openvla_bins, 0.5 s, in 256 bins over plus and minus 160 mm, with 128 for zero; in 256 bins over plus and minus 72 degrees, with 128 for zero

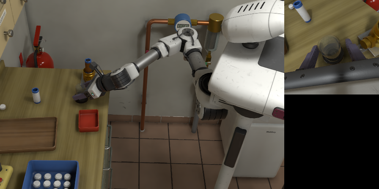R -261 -13 1622, -79 23 57, 32 -64 70, 68. Base. Camera 1142, 4 -73 -68

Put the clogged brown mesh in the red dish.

158 95 103 127 131 130 157 128 128 128
